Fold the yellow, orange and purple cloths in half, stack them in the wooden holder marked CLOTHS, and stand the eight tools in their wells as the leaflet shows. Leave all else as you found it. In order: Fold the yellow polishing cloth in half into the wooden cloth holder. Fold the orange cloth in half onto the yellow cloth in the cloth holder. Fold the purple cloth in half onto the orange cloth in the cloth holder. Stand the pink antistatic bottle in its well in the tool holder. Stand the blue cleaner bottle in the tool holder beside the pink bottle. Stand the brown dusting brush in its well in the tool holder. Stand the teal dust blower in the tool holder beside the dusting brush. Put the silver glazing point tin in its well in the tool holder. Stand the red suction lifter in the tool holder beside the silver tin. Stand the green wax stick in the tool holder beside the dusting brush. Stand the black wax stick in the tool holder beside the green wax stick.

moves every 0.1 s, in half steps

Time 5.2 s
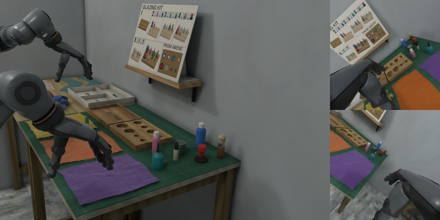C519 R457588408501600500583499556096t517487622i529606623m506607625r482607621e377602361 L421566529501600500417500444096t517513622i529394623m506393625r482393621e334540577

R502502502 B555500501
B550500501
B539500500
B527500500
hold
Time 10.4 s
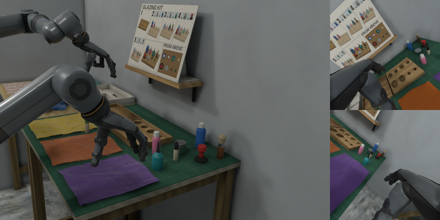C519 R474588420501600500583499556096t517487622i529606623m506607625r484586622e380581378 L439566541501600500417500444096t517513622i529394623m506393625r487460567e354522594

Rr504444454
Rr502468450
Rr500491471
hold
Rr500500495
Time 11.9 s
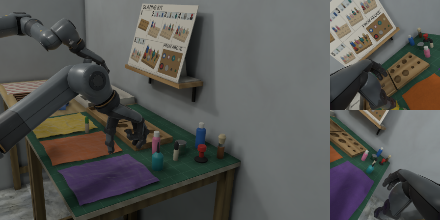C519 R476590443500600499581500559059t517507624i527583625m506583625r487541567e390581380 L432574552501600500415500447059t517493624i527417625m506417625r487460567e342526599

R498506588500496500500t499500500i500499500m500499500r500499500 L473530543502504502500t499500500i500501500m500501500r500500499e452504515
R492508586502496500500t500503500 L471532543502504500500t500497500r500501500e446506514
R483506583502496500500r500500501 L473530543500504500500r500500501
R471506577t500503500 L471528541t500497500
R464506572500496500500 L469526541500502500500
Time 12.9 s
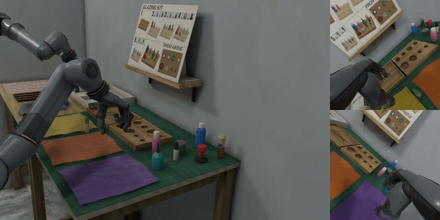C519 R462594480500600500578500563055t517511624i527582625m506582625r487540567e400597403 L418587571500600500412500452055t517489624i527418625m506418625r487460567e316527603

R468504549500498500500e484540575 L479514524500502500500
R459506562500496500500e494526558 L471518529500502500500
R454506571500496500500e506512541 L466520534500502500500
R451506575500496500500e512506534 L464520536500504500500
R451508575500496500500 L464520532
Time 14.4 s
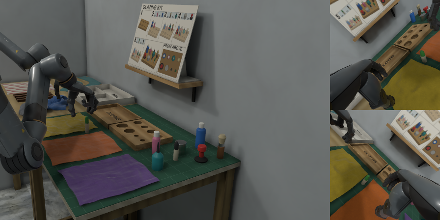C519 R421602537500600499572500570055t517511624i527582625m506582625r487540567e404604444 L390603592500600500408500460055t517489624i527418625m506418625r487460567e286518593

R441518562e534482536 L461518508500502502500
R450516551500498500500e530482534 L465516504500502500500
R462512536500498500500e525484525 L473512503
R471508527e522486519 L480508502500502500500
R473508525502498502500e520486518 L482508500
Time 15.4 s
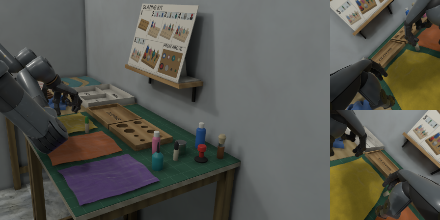C519 R402608555501600500570500571055t517511624i527582625m506582625r487540567e417595460 L377608592500600500407500462055t517489624i527418625m506418625r487460567e280510587

R489504509e515486510 L492502499
Re510492503
hold
hold
R500504500 L500506500
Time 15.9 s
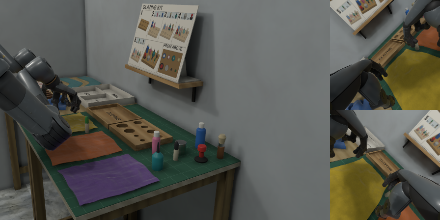C519 R401609556500600500570500571055t517511624i527582625m506582625r487540567e419592461 L376609592500600500407500462055t517489624i527418625m506418625r487460567e280509586

R500512502 L500512500
R500522502500498500500 L500522500
R500530500 L500530498
R500532500 L500534498
R500534500 L500534500
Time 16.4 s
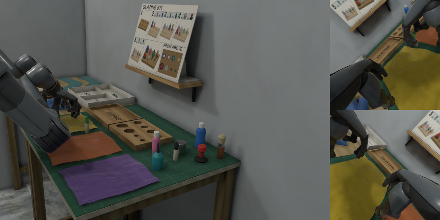C519 R401616556500600500569500572055t517511624i527582625m506582625r487540567e419594459 L376616592500600500407500462055t517489624i527418625m506418625r487460567e280515589

R500534500 L498534500
R500534500 L498534500
R500534500 L500534500
R500534500 L500534498
R500532500 L500532500500502500500
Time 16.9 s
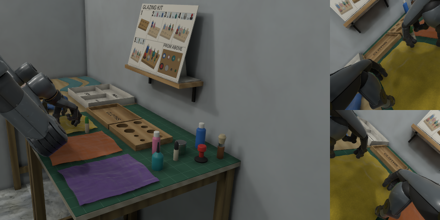C519 R401625557500600500569500572055t517511624i527582625m506582625r487540567e417595457 L376625592500600500407500462055t517489624i527418625m506418625r487460567e281524592

R500530500 L500530500
R500524500 L500524500
R500516500 L500516498
L500508500
R500502498
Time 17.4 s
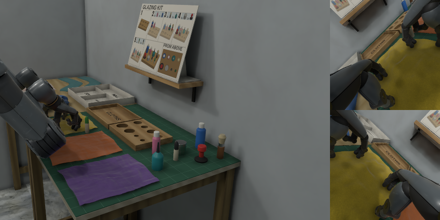C519 R401630557500600500569500572055t517511624i527582625m506582625r487540567e416596455 L376629592500600500407500463055t517489624i527418625m506418624r487460567e281529593

hold
Li500499500
hold
R500502502 L498506500m500499500
R500504502 L498508500
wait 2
Rt500504500i500495500m500495500 L500506500t500495500i500505500m500504500
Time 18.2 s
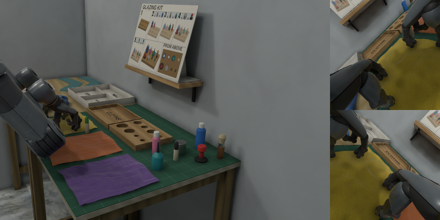C519 R401630556500600500569500572055t517511624i527582625m506582624r487540567e416596455 L376630592500600501407501463055t517489624i527418625m506418624r487460567e281529593

L500504500
Lm500505500
Rt500504500i500495500m500495500 L498504500i500505500m500505500
Rt500504500i500495500m500495500 Lt500496500m500505500
Rt500504500i499495500m500495500 Lt500496500i500505500m500505500
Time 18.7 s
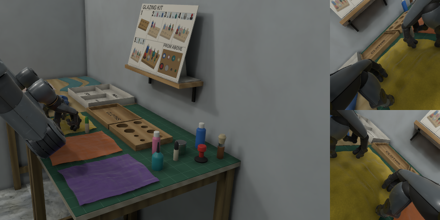C519 R401630557500600500569500572046t516514624i526575625m506577625r487540567e416596455 L377629592500600500407501463048t516487624i527420625m506424624r487460567e281529593

Rt500505500i499495500m500495500 Lt500495500m500505500
Ri499494500m500495500 Li500505500m500505500
Rt501505500i499494500m500495500 Lm500505500
Rt501505500i499494500m500494500 Lt501495500i499505500m500505500
Rt500506500i499494500m500494500 Lt501495500i499506500m500505500
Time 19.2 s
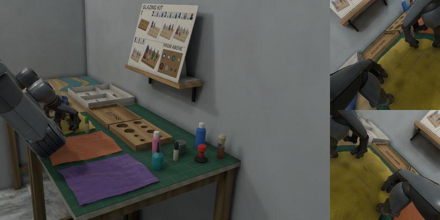C519 R401630557500600500569500572035t517518624i525566625m506573625r487540567e416596455 L377629592501600500407501463041t516484624i526421625m506431624r487460567e281529593

Rt500506500i499494500m500494500 Lt501495499i500502499m500505500
R500504498t500506499i499494499m500493499 Lt500494499i500501499m500505500
Rt500506499i499494499m500498499 Lt500494500m500505500
Rt500506500i499494500 Lm500505500
Lt500495500i500499500m500505500
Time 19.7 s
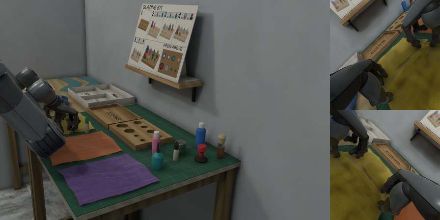C519 R401630557500600500569500572023t517525624i525559625m506570625r487540567e416596455 L376629592500600500407500463033t516479624i526422624m506437625r487460567e281529593

Rt500505500i500495500 Lt500494500m500506500
Rt500506499i499493499 Lt501493500m500506500
Rt500507500i499494500 Lm500501500
Ri499495500 Lt500494499m500500499
Rt500502500i500495499 Lt500494499
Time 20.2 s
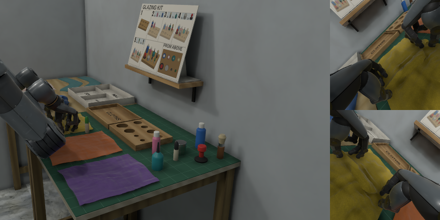C519 R400630556500600500569500572016t516528625i524552625m506570624r487540567e416596455 L376629592500600501407501463026t517473624i526421624m506439625r487460567e281529593

Rt502518495i499490496m500491498r500500498
Rt504532488i499483493m500484495r500500497 Lt500495500
Rt506541480i498480490m500480492
Rt505532483r500500497 Lt501493498i500504500m500503499r500500499
Rt507530483i498480489m500491496r500500497 Lt503477492i499512499m500511496r500500497
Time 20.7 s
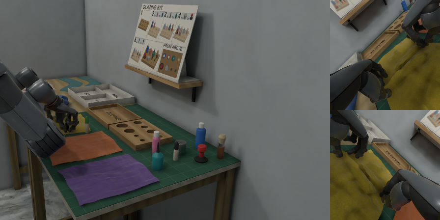C519 R401630556500600500569500572000t515542621i523547624m506556620r487540563e416596455 L376629592500600500407500463021t517469624i526423624m506440624r487460567e281529593

Rr500500497 Lt505465484i498519497m500517492
Rt507530484m500491497r500500497 Lt504467484i498519496m500516492r500500497
Rm500491496r500500497 Li499516496m500514493r500500497
Lt501484491i499511497m500513494r500500497
Rt507531483m500490495r500501497 Lt501483491i499512497m500514494r500500497
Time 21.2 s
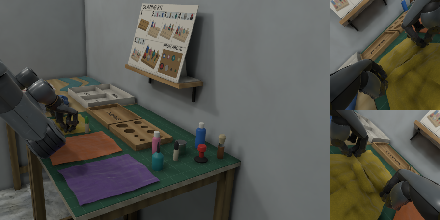C519 R401630557500600500569500572000t514543621i523547624m506555621r487540559e416596455 L376630592500600500407500463000t520448617i525434623m506449622r487460562e281529593

Lt501482490i499513496m500514493r500500497
Li499514496m500515493
Rr500501499 Lt502481489i499515495m500515492r500499497
hold
Rr500501499 Lt502480489m500514492
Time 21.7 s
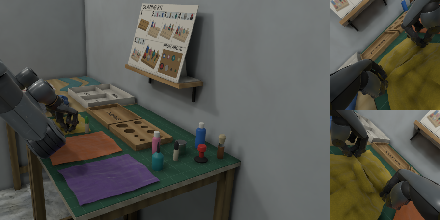C519 R401630557500600500569500572000t514544620i523547624m506555621r487542557e416596455 L376630592500600500407500463000t520448617i525434624m506452622r487459558e281529593

Lr500499499
Li499516495r500499499
Lt502480488m500513492r500499499
Li499517495r500499499
Li499518494m500511493
R500502500e506496501 L500502502t501480488
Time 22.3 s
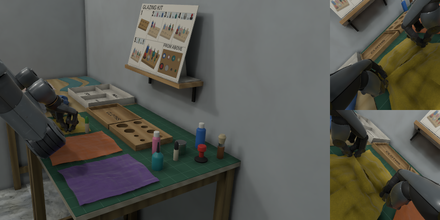C519 R401630556500600500569500572000t513545620i523547624m506555621r486542556e416596455 L376630592500600500407500463000t521446617i525433624m506456620r486457556e281529593

R500500502 L500500502m500510494
R500494502t509526485i499483491m500490495 L500494502
R500488502 L498490504
R500484502 L498486504
R498482504m500489495 L500484502
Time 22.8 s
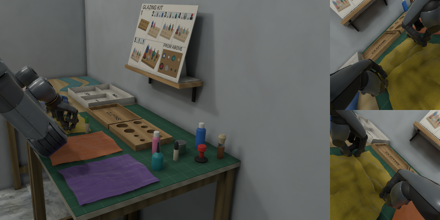C519 R401628557500600500569500572000t513547619i523544623m506555621r486542556e417595456 L376628593500600500407500463000t521446618i525432624m506458619r486457556e281527592

R498482504 L500482502
R498482504m500489494 L500482502
R498482502 L500482504
R498482502 L498482504
R498484504m500489494 L498484504
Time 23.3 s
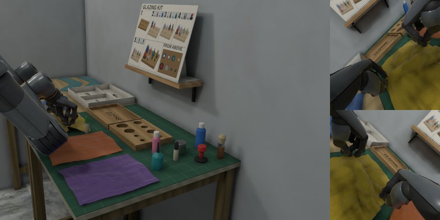C519 R400623558500600500569500572000t513547619i523544623m506555622r486542556e417595458 L375623593500600500407500463000t521446618i525432624m506459619r486457556e281522591

R498484504t509527485 L498484504
R498488502 L500486502
R500492502 L500490502
R500494502
L500498500
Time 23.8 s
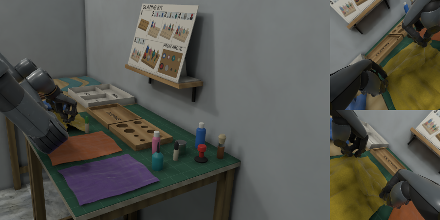C519 R400620558500600500569500572000t513547620i523545623m506555622r486542556e417594460 L375620594500600500407500463000t521446618i525432624m506459619r486457556e280518590

hold
hold
hold
R500496498 L500496500
R500490500 L500488500
R502478500 L500478502
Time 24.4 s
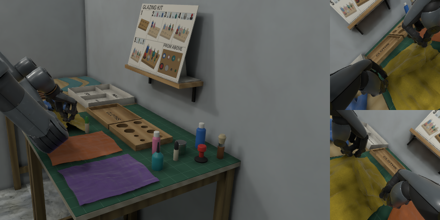C519 R400618559500600500569500572000t513547620i523545623m506555622r486542556e417594460 L375618594500600500407500463000t521446618i525432624m506459619r486457556e280517590

R502470500 L500470502
R502462500e509490513 L502462500
R502458502e510488515 L504458502
R504458502e518480518 L504458502
R506462503e528472517 L506460503
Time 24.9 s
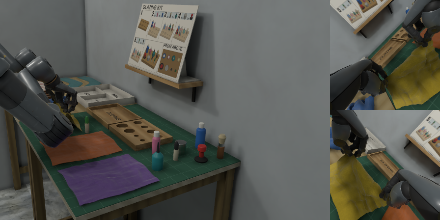C519 R400608559500600500569500572000t513547620i523545623m506555622r486542556e419591464 L376608595500600500407500463000t521446618i525432624m506459619r486457556e280508586

R508464503e534466518 L508462505
R509464505e532464516 L509464507
R513466508e523472515 L511464507500498498500e508470487
R515464510502500498500e513482513 L515466508500498496500e509472487
R517466512504500496500e509486511 L519468512502500496500
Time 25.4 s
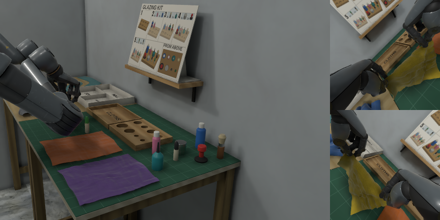C519 R404598561501600501569498572000t513547620i523545623m506555622r486542556e426583468 L379598597502600501407502462000t521446618i525432624m506459619r486457556e281500582

R521468514504500496500 L523466515502500496500
R527470515504500496500 L526468517503500494500
R528470517505500494500 L528470519503500494500
R526474517505500494500 L526474517501500494500
R525480515504500496500 L523478515501500494500
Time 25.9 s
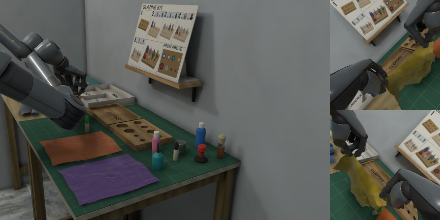C519 R411590566505600505569493572000t513548620i523545623m506555622r486542556e429580470 L386590602506600502408507463000t521446618i525432624m506459619r486457556e283499582

R519486510 L517484510503500494500
R511492507502500498500 L511492507
L506496505
hold
hold
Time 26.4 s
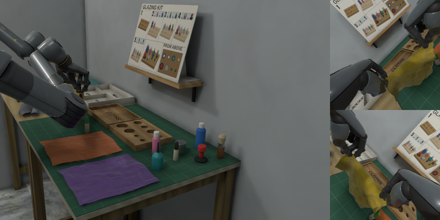C519 R413589567506600507569491572000t513548620i523545623m506555622r486542556e429578471 L388589603508600503408509463000t521446618i525432624m506459619r486457556e283500583

hold
hold
hold
hold
hold
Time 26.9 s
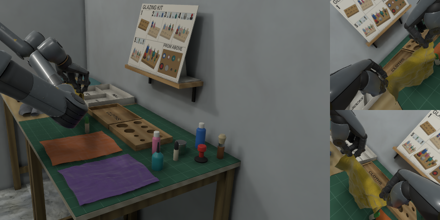C519 R413589567506600507569491572000t513548620i523545623m506555622r486542556e429578471 L388589603508600503408509463000t521446618i525432624m506459619r486457556e283500583

hold
hold
hold
hold
hold
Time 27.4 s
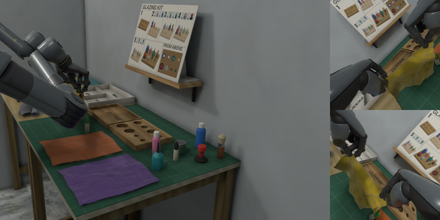C519 R413589567506600507569491572000t513548620i523545623m506555622r486542556e429578471 L388589603508600503408509463000t521446618i525432624m506459619r486457556e283500583

hold
hold
hold
hold
Le494512503
hold
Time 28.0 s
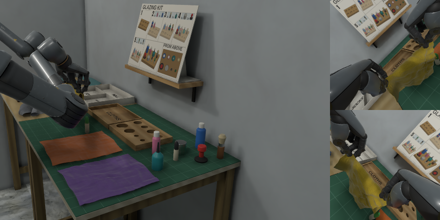C519 R413589567506600507569491572000t513548620i523545623m506555622r486542556e429578471 L388589603508600504408509462000t521446618i525432624m506459619r486457556e282501583

R492500497498502500500 L496500498500502502500
R484500496498504502500 L490500499497504506500e499492494
R470500495498506504500e498490516 L482500498497506510500
R459500491495510506500e504480521 L474500499497510512500
R453502489493512505500e501478524 L470502499494512513500
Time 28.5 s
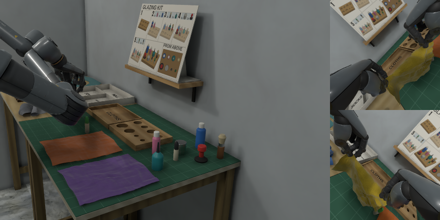C519 R407589566504600504573494568000t513548620i523545623m506555622r486543556e429577474 L384589603502600501406502467000t521446618i525432624m506459619r486457556e282498581

R451502489493512505500e499480526 L468502496494512515500
R451502491495510506500e497480526 L468502496496510518500
R451502491495510508500e495480528 L468502496496510518500
R451502489493512507500e493480527 L468502496496512516500i498519494
R449502488493512507500e491480527 L468502496496512516500
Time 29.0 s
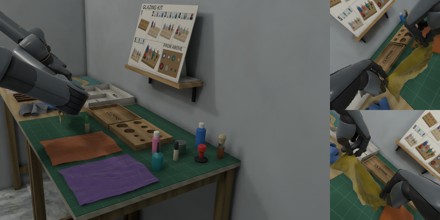C519 R393590563498600499580502560000t513548620i523545623m506555622r486542556e428571481 L375590602487599498403487477000t521446618i525432624m506459619r486457556e284492577

R451502491495510508500e493476527 L468504496496512518500
R453502491495510506500e501464528 L470504495496512516500
R467502492495508506500e506464523 L478502496497508512500
R479502494498506504500e505474513 L486500498499504508500
R492502497e505482507 L496502500499502506500
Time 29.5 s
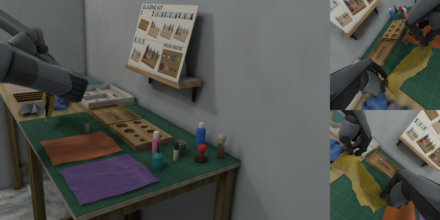C519 R383591560493600496585508553000t513548620i523545623m506555622r486542556e427563487 L368590601476597496404475486000t521446618i525432624m506459619r486457556e283492577

R500504500e508484501 L502504500
R510508503e512484497 L510508503
R515512506e515482494 L513512506
R519518508e517478494 L517518506
R523522509e521472492 L523522509
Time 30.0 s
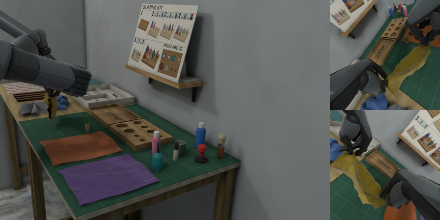C519 R385593561493600496585508553000t513548620i523544623m506555622r486542556e431558487 L370593602474596496404474486000t521446618i525432624m506459619r486457556e283497582

R527524509e521470492 L527526509
R527524509e519470492 L527526511
R527526509e515480492 L527526509
R527526509 L527528507
R527526509 L527528509
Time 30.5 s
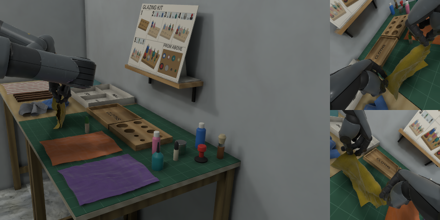C519 R392600564493600495585508552000t513548620i523544623m506555622r486542556e435553485 L378600605474597496404474486000t521446618i525432624m506459619r486457556e283519591

R529526509 L527526509
R529528509500500502500 L529526509
R527526509 L529528509
R527526509 L527528507
R527528509 L527526507500502498500
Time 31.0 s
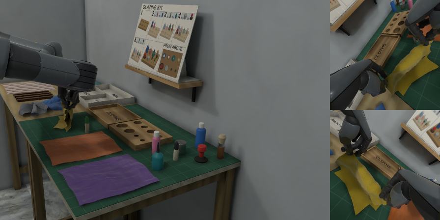C519 R400608567492600495585509553000t513548620i523544623m506555622r486542556e436555482 L385608608474597496404474486000t521446618i525432624m506459619r486457556e287537596

R527528507500500502500 L527526509
R527526509 L527526509502500496500
R529526509 L527528509
R527528509498500502500 L525528509500500498500
R527528509 L527526509500500498500
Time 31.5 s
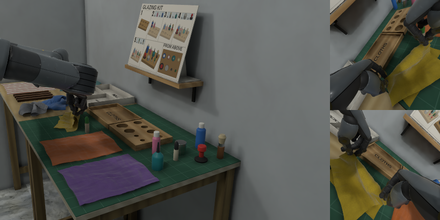C519 R408615569491599494584511552000t513548620i523544623m506555622r486542556e437557480 L393615611476597497404476487000t521446618i525432624m506459619r486457556e293548597

R525526509500500502500 L525528509500500496500
R525526509500500502500 L525526509
R525524509 L523524507
R521520506500500502500 L519520506502500498500
R515516506 L515516506
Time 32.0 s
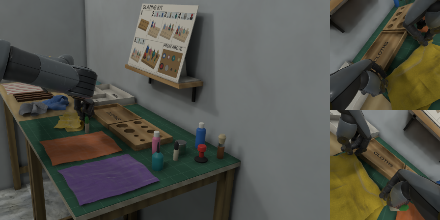C519 R414622572489599493584513552000t513548620i523544623m506555622r486542556e436559479 L399622613478598497403478486000t521446618i525432624m506459619r486457556e299556598

R510510503 L510512503500500498500
R506506503 L506506501
L502502500500500498500
L502500500
hold
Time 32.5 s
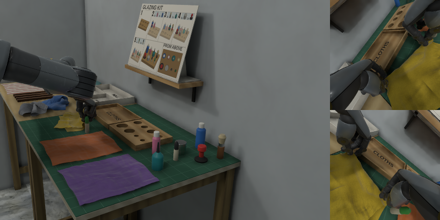C519 R416624573488599493584513552000t513548620i523544623m506555622r486542556e436560479 L401624614479598497403479486000t521446618i525432624m506459619r486457556e300557597

R500500500498500500500
hold
hold
hold
Rt507517491i499492496m500494497r500500502 Lt500489494i499515496m500500499r500501502
Rt504496500i501510502m500504501r500498506 Lt497510503i499506499m500485504r500501505
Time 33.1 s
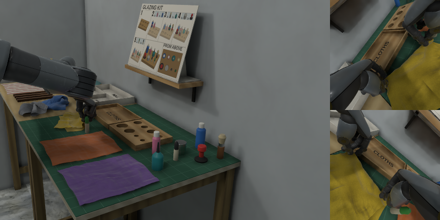C519 R416624573489599492584514552000t513548620i523545623m506555622r486542557e436560480 L401624614479598497403479486000t521446618i525432624m506459619r486457557e300557597

Rt502480503i502520502m500513502r500497507 Lt496527505i500499500m500475505r500502509
Rt501477504i502522502m500513503r500499506 Lt496532506i500499500m500475505
Rt502480504i502517501m500510502r500500506 Lt495533505i500497500m500474504r500501505
R500500498t502490502i501509500r500500504 Lt498515502m500489502r500501503
Rt502497500 Lt500503500m500496501
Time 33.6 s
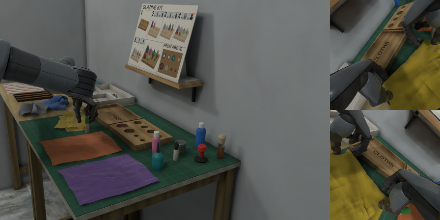C519 R416624573489599492584514552027t515525624i525568625m506569625r487540566e436560480 L401623614480598497403479486033t516479624i526430624m506429624r487460566e300557597

Lt500497500r500500501
Lm500501500
Lt500498500
hold
Lm500501500
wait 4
R500494500 L498496500m500501500
R500488500 L498490500
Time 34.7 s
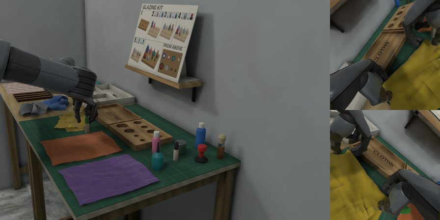C519 R416623572489599492584514552029t516524623i526570625m506569625r487540567e436559480 L401623613479598497403479486029t517476624i526430624m506430624r487460567e300557597

R500476500 L500480500
R498466502 L502470500
R498462504 L502464500
R498464502 L500464500
R490470501502494500500 L496474500500496498500
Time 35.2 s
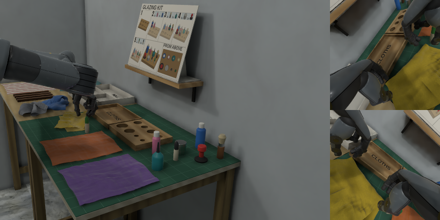C519 R415615573488599493584514552029t516524623i526570625m506569625r487540567e437557480 L401616614479598497403479486029t517476624i526430624m506431624r487460567e299554598

R478482500502490498500 L490482501500492496500
R464488496503482494500 L480488502501488492500
R453490493505474492500 L472492503503484488500
R449494490505472492500 L470494501503480488500
R449496488505470494500 L472494499503480488500
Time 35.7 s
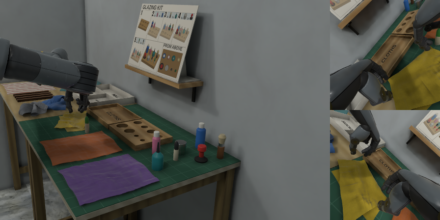C519 R406611572495600494574508567029t516524623i526570625m506569625r487540567e438556480 L396613614488599497404487474029t517476624i526430624m506431624r487460567e290548596

R457498491504470496500e507492495 L476498499503484490500
R467500492504474498500e507492495 L480502500501488492500
R468504494504476498500e505496494 L482504502501490494500
R470506495504476498500 L482506502502490496500
R472508495502474498500 L484508500502490496500
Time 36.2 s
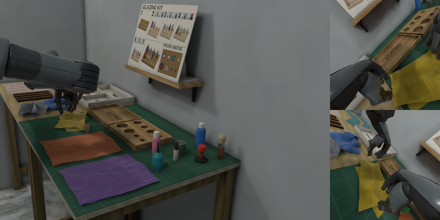C519 R396612570499600498554503584029t516524623i526570625m506569625r487540567e439554478 L390613614495600498408495462029t517476624i526430624m506431624r487460567e283544594

R474512495502474498500 L486510498503490494500
R476514495504476500500 L486512498502492496500
R477516493502476500500 L486514498502492496500
R478518496502476500500 L488514499500492496500
R482520496502476500500 L490518499500494498500
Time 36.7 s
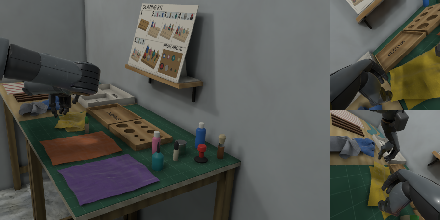C519 R389616569500600500533500594029t516524623i526570625m506569625r487540567e440555476 L387616614499600500411499454029t517476624i526430624m506431624r487460567e278544591

R488520497500480500500 L492518499502496500500
R490516497500484500500 L494514499502496500500
R494510497500488500500 L496510500
R496508498 L498506500
R498504500500498500500e502494500
